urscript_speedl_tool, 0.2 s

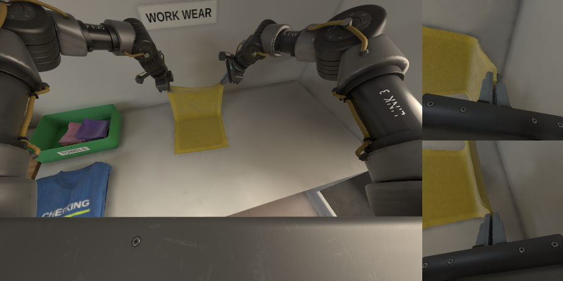R 62 423 642, -43 84 32, -15 -41 90, 3. L -207 437 604, 4 91 42, -15 -41 90, 4. Base. Head 0 56. Camera 668, 0 83 56, 100 0 0

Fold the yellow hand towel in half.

speedl(in_tool([-0.009, -0.059, 0.055, -0.10, -0.01, -0.03]), a=5) # right
rq_move(242) # right
speedl(in_tool([0.017, -0.052, 0.057, -0.10, -0.03, 0.03]), a=5) # left
rq_move(243) # left
set_base([0.000, 0.000, 0.00])
set_head([0.00, 0.00])
